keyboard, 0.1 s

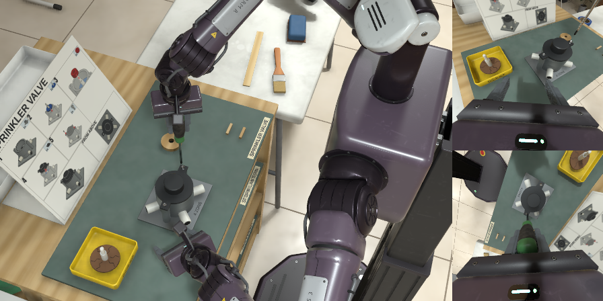R -99 1152 892, -1 100 3, -98 0 -19, 29. L -108 1304 662, -44 65 62, 82 0 58, 76. Base. Camera 1434, 1 81 58, 100 -1 0

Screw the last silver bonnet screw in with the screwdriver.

R> f3 w2 q8 x29
